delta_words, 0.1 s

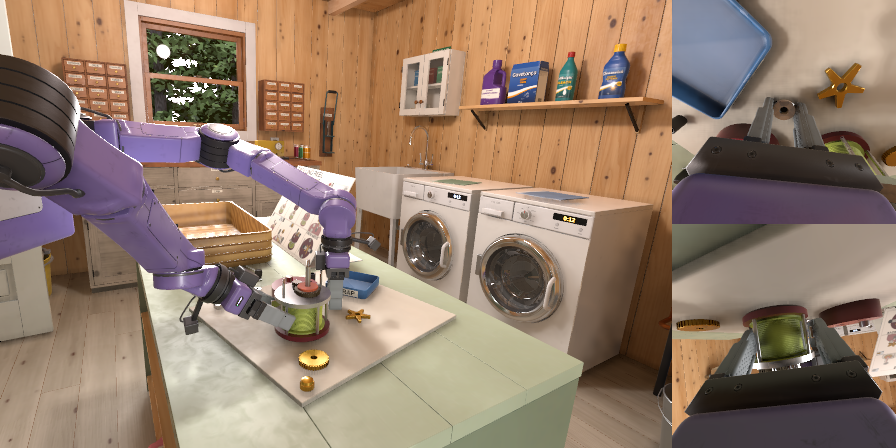R -103 342 681, 70 56 44, -53 0 85, 80. L 11 372 806, 0 100 0, 10 0 -100, 31. Base. Camera 394, 1 23 97, 100 -4 0

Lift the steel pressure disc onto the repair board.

R right 0 tipaway 0 close 9 L down 1 tipaway 0 open 11 B500500500
